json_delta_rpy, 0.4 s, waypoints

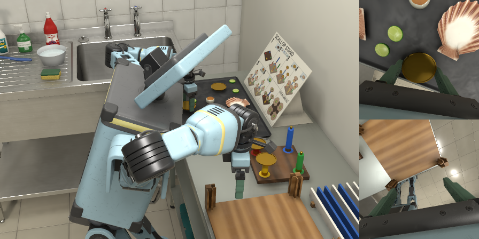R 333 -274 1190, 0 0 -100, 0 -100 0, 110. L 183 543 940, 1 -1 -100, 43 -90 2, 74. Base. Camera 205 -1321 2092, -3 83 -55, 100 2 -1

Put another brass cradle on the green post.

{"right": {"position": {"x": 0.1, "y": -0.2, "z": 0.1}}, "left": {"position": {"x": 117.6, "y": -96.9, "z": 49.0}, "rotation": {"roll": 0.1, "pitch": 0.4, "yaw": 0.0}, "grip": 0.62}}
